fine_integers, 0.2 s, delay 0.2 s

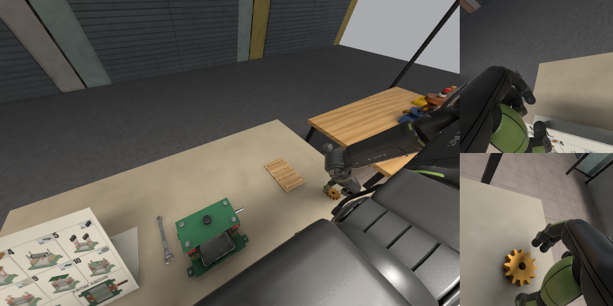R 166 -584 843, 1 1 -100, -53 -85 -2, 70, tips 15 5 124, 24 89 126, 7 89 125, -10 40 66, -21 39 60. L 412 334 1159, 0 0 -100, -83 -56 0, 14, tips 17 -26 106, 17 -68 107, 6 -43 74, -10 -40 66, -21 -39 59. Base. Head -28 47. Camera 91 -38 1423, 60 -32 -73, -47 -88 0
16646,-58371,84271,-30041,8649,-83,6961,1481,474,12418,2395,8947,12558,668,8922,12545,-979,4018,6581,-2092,3877,5966,41171,33374,115896,-27723,14704,45,1447,1734,-2618,10630,1713,-6806,10743,633,-4325,7427,-971,-4011,6635,-2111,-3942,5925,0,0,0,-4879,8204

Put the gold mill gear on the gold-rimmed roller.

16599,-59107,81735,-30051,8643,-84,6981,1493,448,12416,2392,8961,12557,623,8966,12543,-982,4015,6532,-2099,3885,5928,41174,33309,115914,-27722,14700,48,1445,1732,-2626,10628,1660,-6827,10814,630,-4328,7441,-973,-4015,6651,-2089,-3942,5926,3,10,2,-4881,8203
